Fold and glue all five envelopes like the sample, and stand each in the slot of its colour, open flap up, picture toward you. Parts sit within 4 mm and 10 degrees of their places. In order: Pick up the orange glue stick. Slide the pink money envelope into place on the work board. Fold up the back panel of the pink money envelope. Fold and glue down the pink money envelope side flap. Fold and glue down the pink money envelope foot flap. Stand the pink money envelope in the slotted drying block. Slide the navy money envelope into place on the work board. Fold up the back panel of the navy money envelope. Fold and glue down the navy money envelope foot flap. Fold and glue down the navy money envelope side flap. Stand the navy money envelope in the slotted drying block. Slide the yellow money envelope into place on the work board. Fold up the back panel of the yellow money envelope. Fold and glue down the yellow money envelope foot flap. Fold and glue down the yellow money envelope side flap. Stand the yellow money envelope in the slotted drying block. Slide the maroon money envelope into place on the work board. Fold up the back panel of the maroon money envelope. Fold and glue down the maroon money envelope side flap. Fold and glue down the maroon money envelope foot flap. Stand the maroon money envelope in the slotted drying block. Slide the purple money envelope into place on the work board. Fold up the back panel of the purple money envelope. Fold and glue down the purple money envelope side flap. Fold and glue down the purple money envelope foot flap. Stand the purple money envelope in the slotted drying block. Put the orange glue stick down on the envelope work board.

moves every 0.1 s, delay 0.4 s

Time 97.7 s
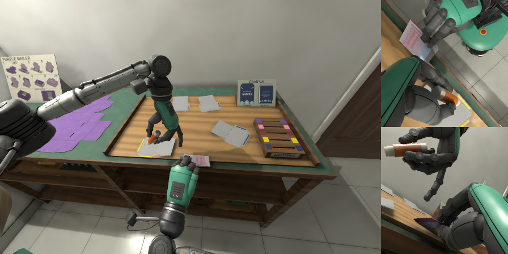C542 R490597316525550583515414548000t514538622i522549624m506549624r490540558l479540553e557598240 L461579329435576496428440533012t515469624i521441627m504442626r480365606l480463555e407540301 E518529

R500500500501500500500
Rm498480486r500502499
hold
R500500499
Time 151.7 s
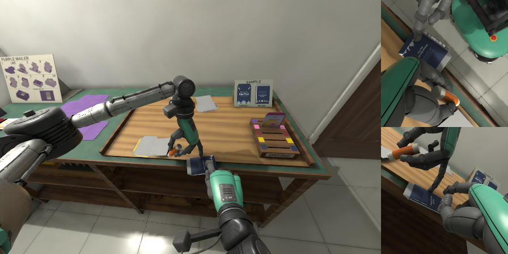C542 R510605301497587549506451587000t533578594i529610621m506540564r491537559l478538554e572604204 L478593326437577497426441533012t516468624i521441627m504442626r480360601l480463555e416548305 E518529

hold
R501501502499499500500
R505501507496494500500
R510502512493489500500
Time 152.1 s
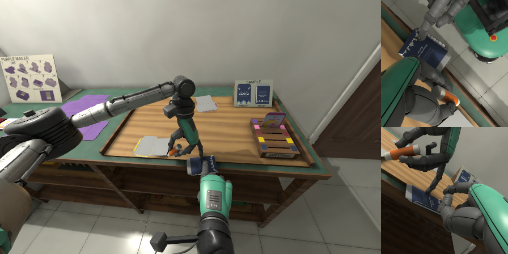C542 R507605300509584554514446583000t533578594i529610621m506540564r491537559l478538554e563607203 L478593326437577497426441533012t516468624i521441627m504442626r480360601l480463555e417548305 E518529

R513502515492487500500
R512502516491487500500
R512502516491487500500
R512503516491486499500
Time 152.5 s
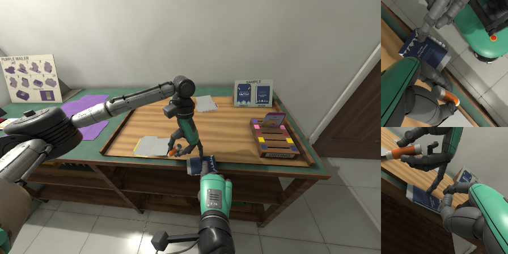C542 R508606301507585552511448584000t533578594i529610621m506540564r491537559l478538554e564606204 L478593326437577497426441533012t516468624i521441627m504442626r480360601l480463555e417548305 E518529

R512503515491486499500
R511503514492487500500
R507506509495492501500
R503510504
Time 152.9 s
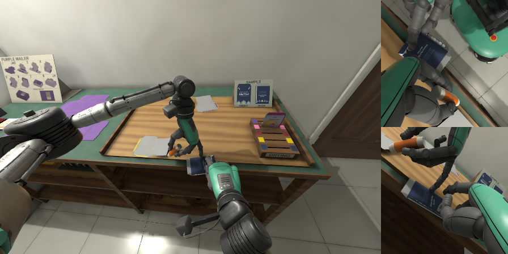C542 R512607307498591541494459591000t533578594i529610621m506540564r491537559l478538554e573604210 L478593326437577497426441533012t516468624i521441627m504442626r480360601l480463555e416548305 E518529

R499510500e503499498
R499509500 L499502500
R500505500 L500494500
L501487501
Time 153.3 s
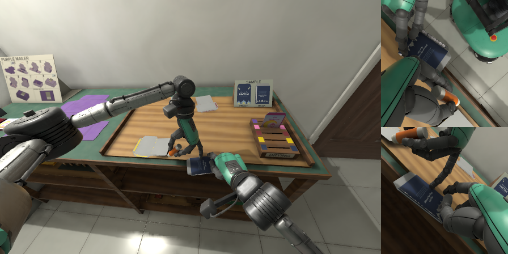C542 R516608312493595531478469592000t533578594i529610621m506540564r491537559l478538554e581600217 L478593326437577497426441533012t516468624i521441627m504442626r480360601l480463555e416548305 E518529

L502487503
R500501502 L502492505
R501501510i499498501 L502496507
R502501519 L503498507
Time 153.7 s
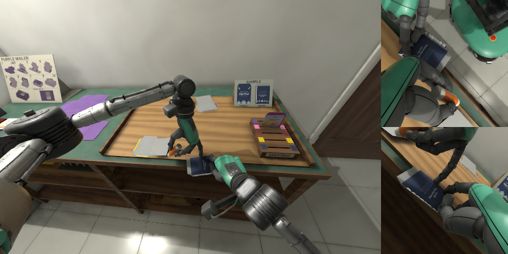C542 R516611312492595531478468592000t533578594i529611621m506540564r491537559l478538554e582600216 L478592325436577497427440533012t516468624i521441627m504442626r479361602l480463555e417548305 E518529

R503501524 L503498507
R503501524i499498501 L502499507
R502501515 L501505504
Ri499497501 L500512501
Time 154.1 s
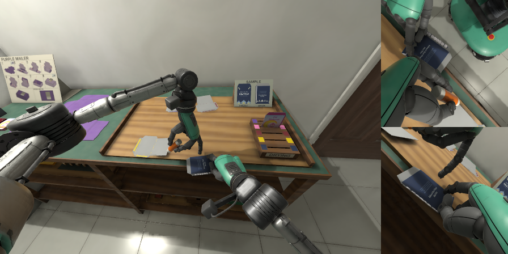C542 R516611314492595531478468592000t533578594i529611621m506540564r491537559l478538554e582600217 L479588327434575496428439533012t516468624i521441627m504442626r478362603l480463555e419546306 E518529

L500515500e499502499
R500500500 L500513500
R499491500499500499500 L500507500
R498482497
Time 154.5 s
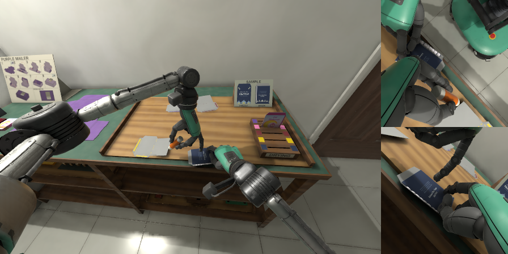C542 R517611322492595531478468592000t533578594i529611621m506540564r491537559l478538554e580599223 L480589330434575496428439533012t516468624i521441627m504442626r478362603l480463555e421546307 E518529

R495482480503497497500i501500500 Lr498498498
R492491461507495494500i501501499
R491503450508494493500i501502499 Lr497498498
R492509453507494494500e514499462 L499504499
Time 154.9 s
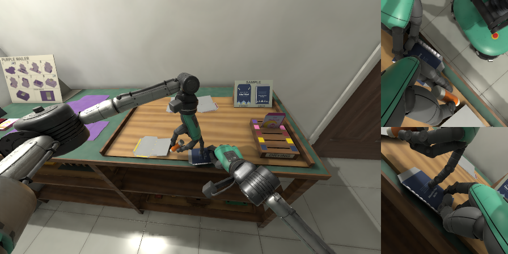C542 R518611323492595530478469592000t533578594i528609622m506540564r491537559l478538554e580599225 L480593330436577497427440533012t516468624i521441627m504442626r480363604l480463555e420547307 E518529

R495508471504496496500i500501500e510498477
Re504499493
R499501500
R500500501500500500500
